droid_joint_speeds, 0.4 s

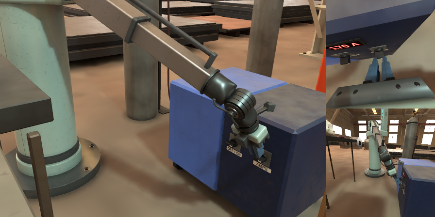R joints -66 64 245 245 35 -56 93, 329 893 374, -36 37 -86, 71 71 1, 13. Camera 1179 704 864, -91 -12 -39, -13 99 2

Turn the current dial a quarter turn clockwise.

[0.21, -0.05, -0.050, -0.050, 0.42, -0.01, -0.51, 0.25]
